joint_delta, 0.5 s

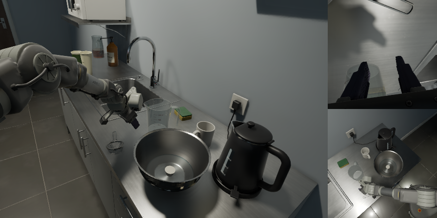R joints -7 76 -18 53 9 23 31, 789 -45 64, 49 -18 -85, 50 86 11, 48. Torso joints 297. Camera 82 -282 566, 86 11 -49, 17 -98 6

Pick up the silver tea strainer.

R478526424400638757929516
